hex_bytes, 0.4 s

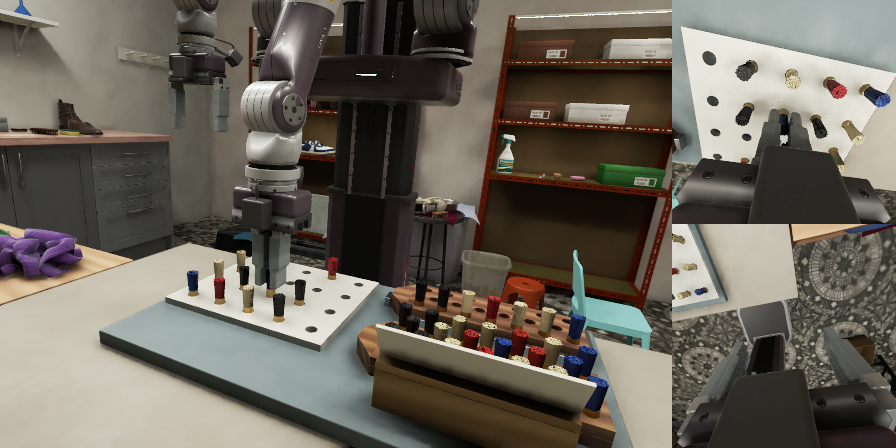R -262 22 779, 0 100 0, -91 0 42, 94. L -78 213 509, 0 100 0, -91 0 41, 13. Base. Camera 270, 2 25 97, 100 -6 0

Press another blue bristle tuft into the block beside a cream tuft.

7FB8017FF80080080000079F66D5787FF809800FFF800800800
